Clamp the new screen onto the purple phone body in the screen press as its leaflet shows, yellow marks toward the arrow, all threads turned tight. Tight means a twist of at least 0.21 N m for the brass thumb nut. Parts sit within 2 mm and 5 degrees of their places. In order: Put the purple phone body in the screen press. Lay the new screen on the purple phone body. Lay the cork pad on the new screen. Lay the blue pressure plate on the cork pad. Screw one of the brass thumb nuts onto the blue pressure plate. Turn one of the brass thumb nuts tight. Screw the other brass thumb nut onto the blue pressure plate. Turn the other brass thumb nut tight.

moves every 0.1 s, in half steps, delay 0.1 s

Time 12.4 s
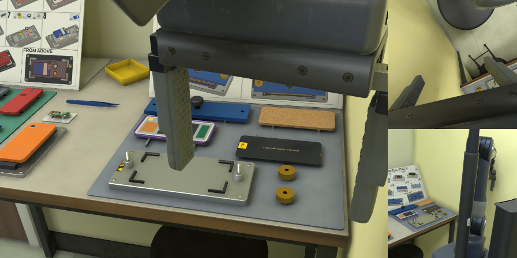C532 R508547306501600500412501547110e428470288

hold
R497502505500502500500
R492508514500506500500
R483518530500516500500
R475528545500524500500
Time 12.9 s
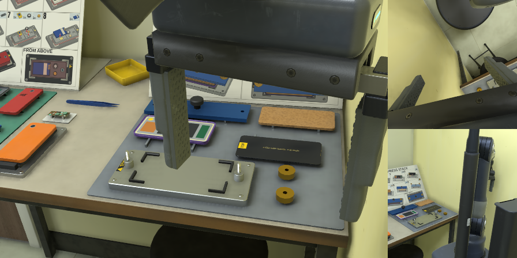C532 R506549310501600500415501552110e427470287

R465538563500532500500
R456548579500540500500
R453552584500542500500
R452552586500544500500
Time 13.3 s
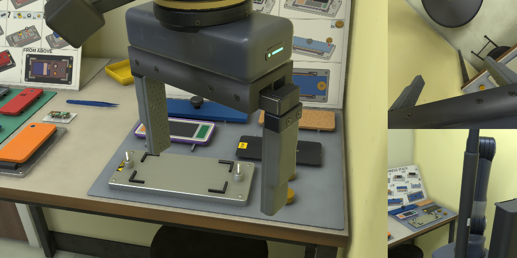C532 R497559326501600499432501574110e429470286

R452552586502544501500
R452552586503544499500
R452552586503544499500
R452552586502544501500
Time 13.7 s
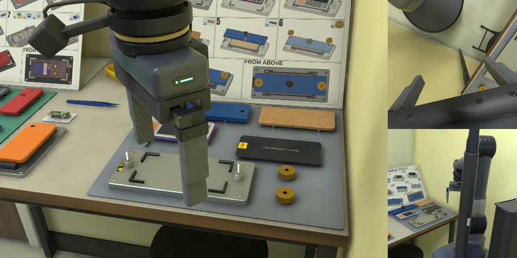C532 R486570345501600499461501592110e436470291

R454552587502544501500
R454552587502544501500
R453554588502544501500
R454554587502544501500
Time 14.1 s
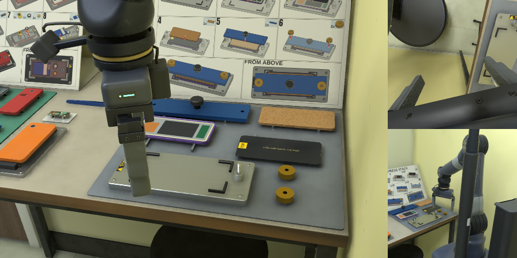C532 R476582363500600499493501600110e444471305

R458548580502540501500
R462542568502534501500
R472530551503526499500
R483518534503518499500
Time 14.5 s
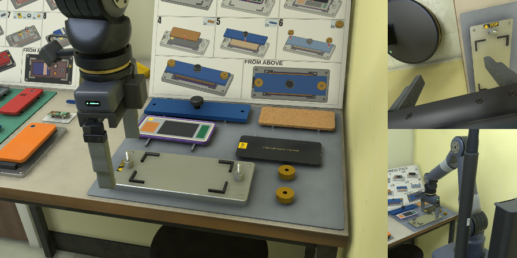C532 R467591378500600499519501598110e446476320

R493510517502510501500
R497504505
hold
hold
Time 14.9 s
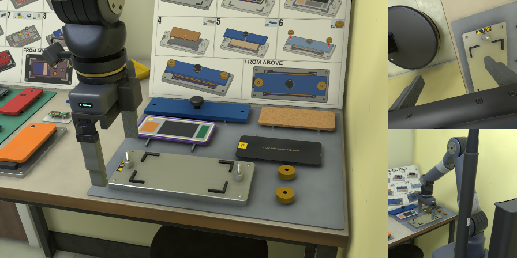C532 R466593381500600500523500597110e446476322

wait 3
R502498497
hold
R501498498
hold
hold
B502500500
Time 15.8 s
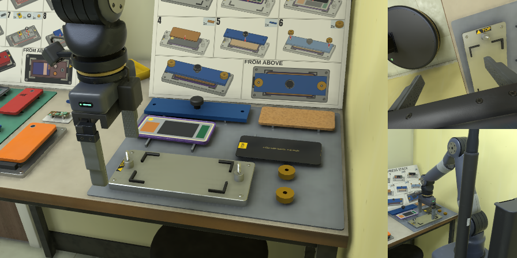C532 R466592381500600500523500597110e446476322

B511503500
B525507500
B538510499
B545511499
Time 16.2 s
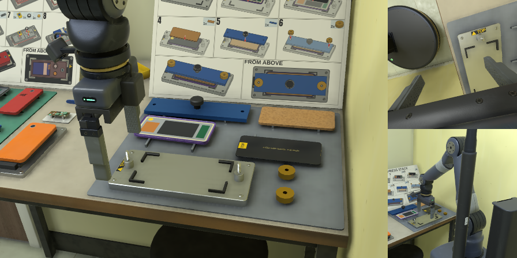C532 R467592387500600500523500597110e448476331

B544511499
B534509500
B519505500
hold
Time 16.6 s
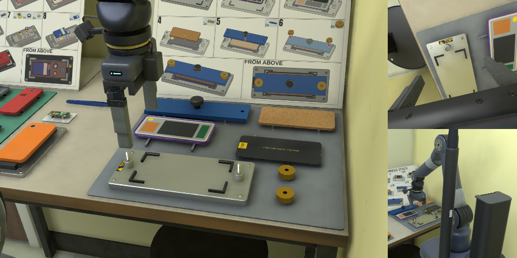C532 R472593405500600500523500597110e452476346

hold
hold
hold
hold
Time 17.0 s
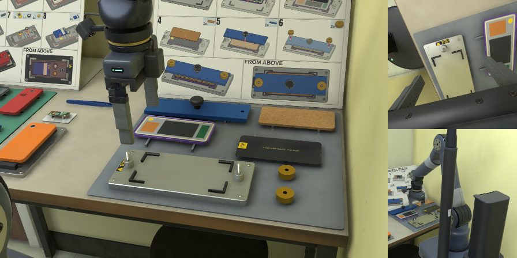C532 R472592405500600500523500597110e452476346

hold
R500500500500500500476
R502502508
R506508522500502500500
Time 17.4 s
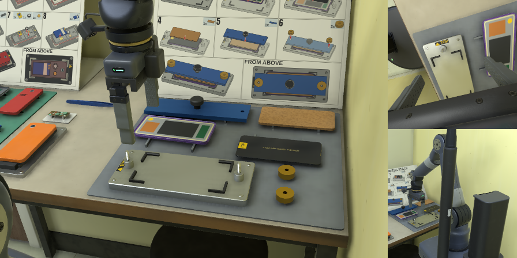C532 R472593405500600500523500597100e452477347

R511516545
R515524568500504500500
R519528581503506499500
R521530585503506499500
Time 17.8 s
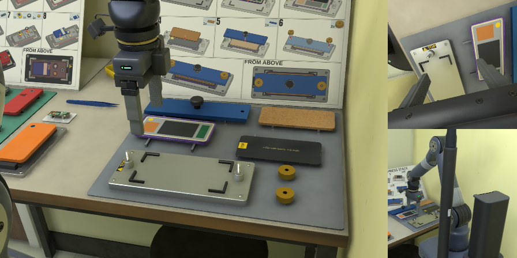C532 R474597417500600500526500597086e456483359

R519532577
R513532562500504500500
R508528539
R505526519
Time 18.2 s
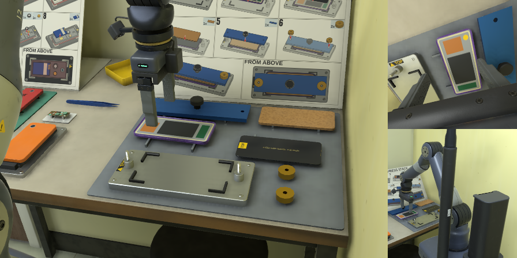C532 R478604433500600500529500596086e459492371

R503516504503500499500
hold
hold
hold
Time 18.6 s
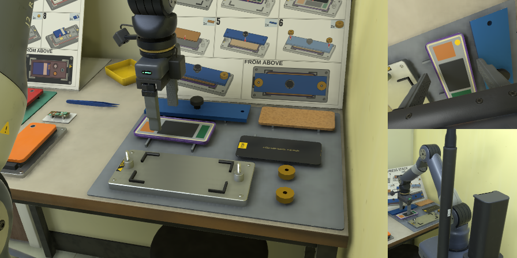C532 R478607434500600501529499596086e459493372

hold
R502508497
R504518497
R505526496
R505528496
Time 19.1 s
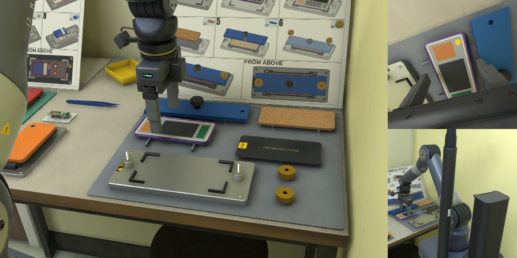C532 R479609434500600501529499596086e460495374

R502520497
R501512498
hold
hold
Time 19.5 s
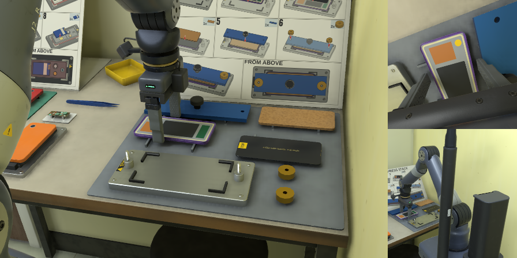C532 R479614434500600501529499596086e461496375

R501498498500500500460
R501498498500500500460
R501498498500500500460
R499498497500500500460
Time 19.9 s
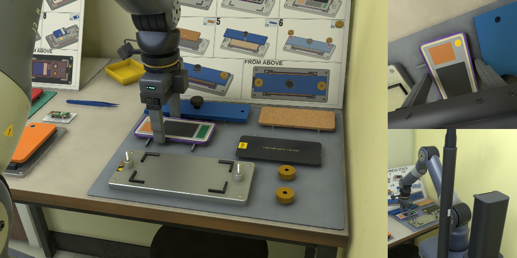C532 R479614434500600500529499596072e461497375

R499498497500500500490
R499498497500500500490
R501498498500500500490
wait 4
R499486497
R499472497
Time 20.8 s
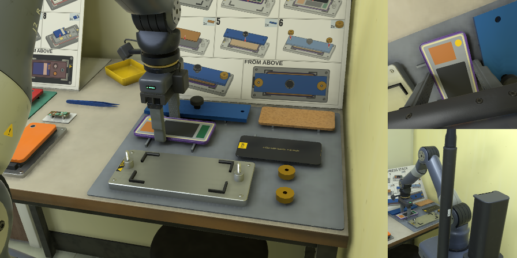C532 R479614434500600500529500596072e460496375

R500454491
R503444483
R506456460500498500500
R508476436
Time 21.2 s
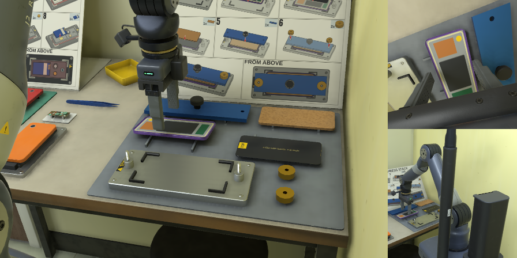C532 R480604431500600501529499596072e459490368

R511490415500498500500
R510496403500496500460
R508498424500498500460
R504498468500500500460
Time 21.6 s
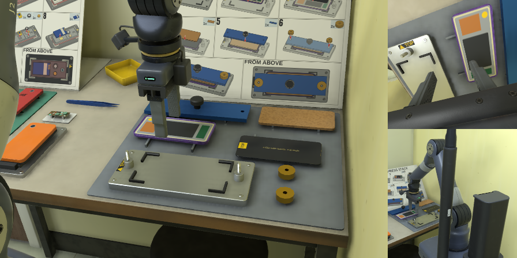C532 R482602413500600501527499596057e459483357

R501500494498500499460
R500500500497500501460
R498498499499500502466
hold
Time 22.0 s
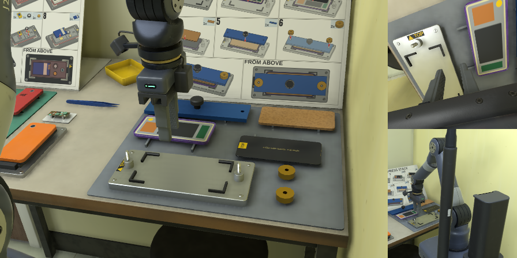C532 R482602411500600500527500596021e459483357

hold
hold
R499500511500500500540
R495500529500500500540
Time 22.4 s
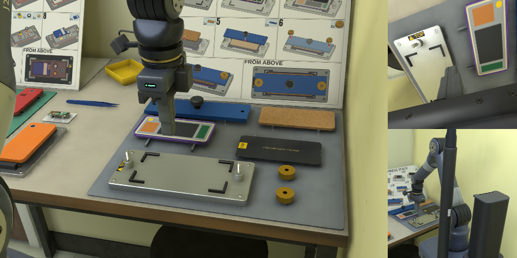C532 R482602412500600500527500596000e459483357

R492502555500502500540
R488502576500502500540
R488506580501502498540
R490510572501502498540
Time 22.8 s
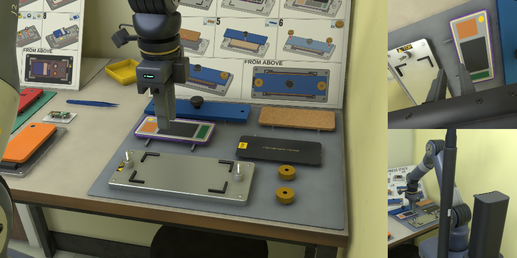C532 R480602425500600500528500596032e459489367

R494518544502502501540
R497522521502500501540
R499514506503500499532
hold
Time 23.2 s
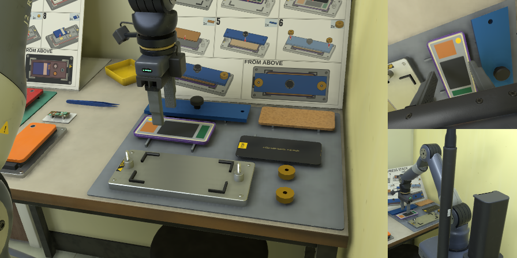C532 R478607434500600500528500596068e459493372

R499498497500500500500
hold
hold
R504508497
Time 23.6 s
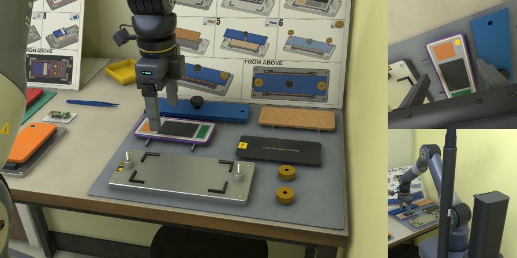C532 R478607434500600500529499596086e459493372

R505518496
R505524496
R504526497
R502522497
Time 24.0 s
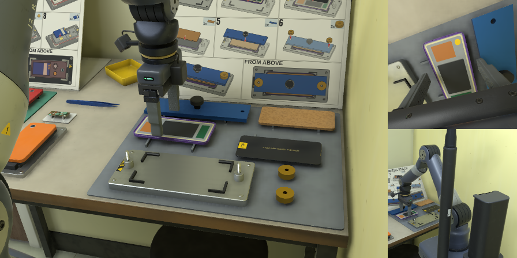C532 R479611434500600500529499596086e460496374

R501512498
R501506498
hold
hold
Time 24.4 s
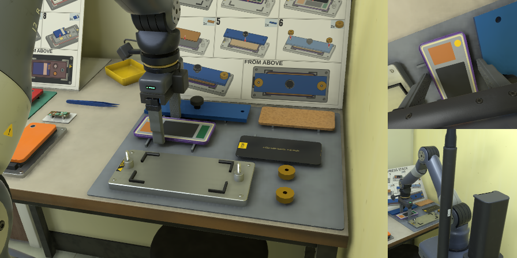C532 R479614434500600501529499596086e461497375

R499498497500500500460
R499498497500500500460
R499498497500500500460
R501498498502500501460
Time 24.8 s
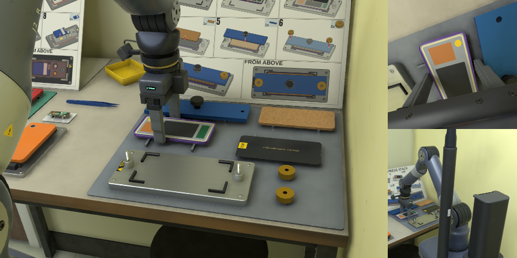C532 R479614434500600500529500596072e461497375

R501498498502500501490
R501498498500500500490
R501498498500500500490
hold
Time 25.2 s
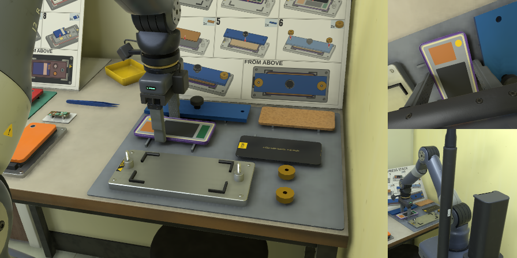C532 R479614434500600501529499596072e461497375

R499498497
hold
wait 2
R501486498
R501472498
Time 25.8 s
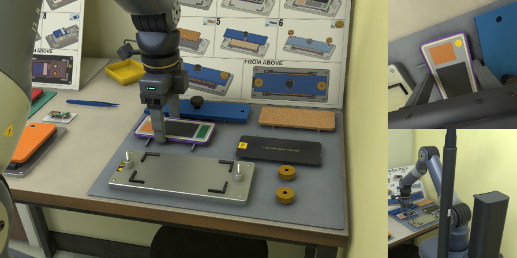C532 R479613434500600501529499596072e461496375

R502454492
R503442483
R504454459
R506476435500498500500
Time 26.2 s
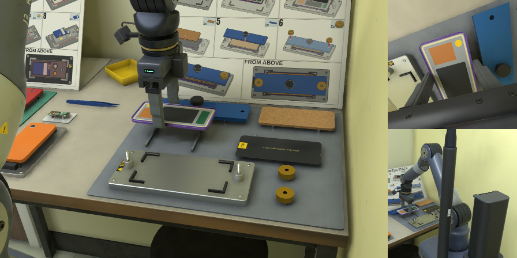C532 R480603430500600501528499596072e459490368

R509488414
R512494404500496500500
R513498402
R511502406498498499500
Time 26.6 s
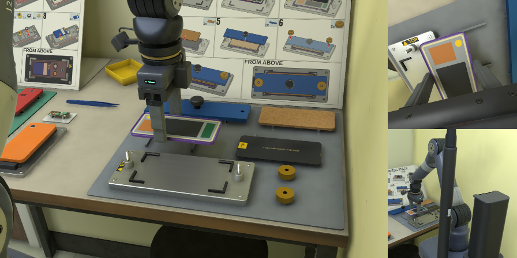C532 R483602410500600502526498596072e459482356

R508516424498498499500
R506528448
R504532472
R501528489500498500500
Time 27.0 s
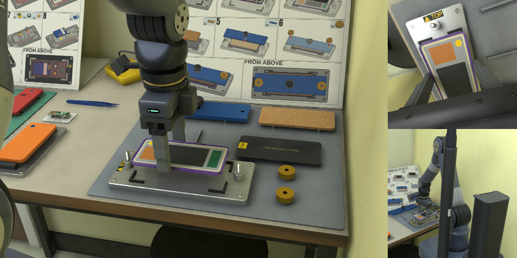C532 R484607398500600501525499597072e461481353

R499516497
R500504500500500500500
hold
hold
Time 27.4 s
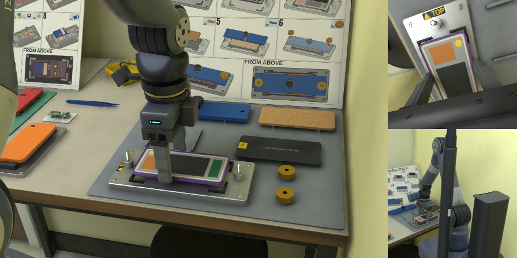C532 R484610398500600501525499597072e462482354

R499500497
R499504497
R501508498501500498500
R501508498
R501506498
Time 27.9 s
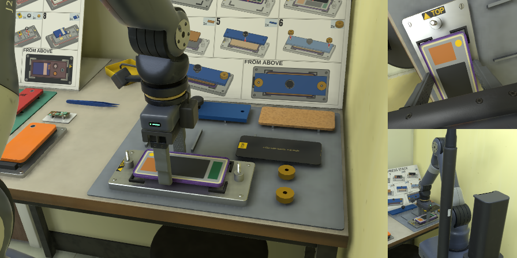C532 R484611398501600501525499597072e462483355

R501504498
hold
hold
hold
